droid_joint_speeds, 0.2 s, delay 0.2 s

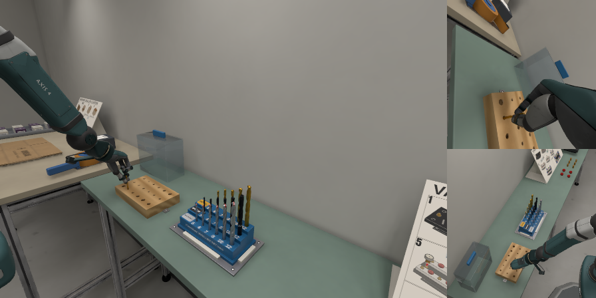R joints -3 12 137 -13 -22, 514 24 81, 16 -22 -96, 93 35 7, 0, tips 15 38 124, 16 53 126, 6 43 70. Torso joints 618. Base. Camera 15 -613 460, 85 40 -33, 44 -90 2

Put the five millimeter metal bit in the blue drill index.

[0.00, -0.23, -0.04, 0.27, 0.00, 1.00, 0.000, 0.000, 0.000, 0.000, 0.000, 0.000, 0.000, 0.000, -0.013, 0.000, 0.000, 0.000, 0.00]
